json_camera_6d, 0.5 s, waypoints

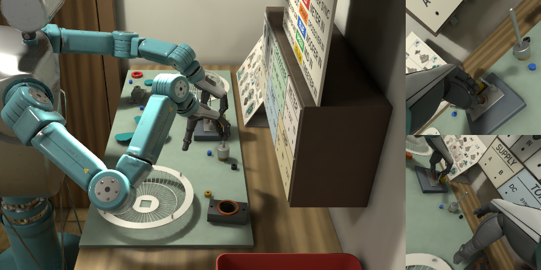R 5 16 1291, -1 84 54, 86 -27 42, 96, tips 15 -12 123, 21 106 124, 4 106 125. L 35 -67 1569, -2 84 54, -100 -3 1, 10, tips 15 -33 125, 23 -59 126, 7 -59 125. Base. Camera 1671, 1 -84 -54
{"right": {"position": [0.005, 0.016, 1.291], "rotation": [-0.502, -0.473, 0.724, 0.865, -0.268, 0.425], "gripper": 0.096, "thumb": [0.015, -0.012, 0.123], "index": [0.021, 0.106, 0.124], "middle": [0.004, 0.106, 0.125]}, "left": {"position": [0.035, -0.067, 1.569], "rotation": [-0.024, 0.543, -0.839, -0.999, -0.030, 0.010], "gripper": 0.010, "thumb": [0.015, -0.033, 0.125], "index": [0.023, -0.059, 0.126], "middle": [0.007, -0.059, 0.125]}, "base": [0.000, 0.000, 0.000]}

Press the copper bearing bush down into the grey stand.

{"right": {"position": [0.006, 0.016, 1.292], "rotation": [-0.502, -0.473, 0.724, 0.865, -0.267, 0.425], "gripper": 0.096, "thumb": [0.015, -0.012, 0.123], "index": [0.021, 0.106, 0.124], "middle": [0.004, 0.106, 0.125]}, "left": {"position": [0.035, -0.069, 1.570], "rotation": [-0.024, 0.545, -0.838, -1.000, -0.029, 0.009], "gripper": 0.006, "thumb": [0.015, -0.037, 0.125], "index": [0.023, -0.059, 0.126], "middle": [0.007, -0.059, 0.125]}, "base": [0.000, 0.000, 0.000]}
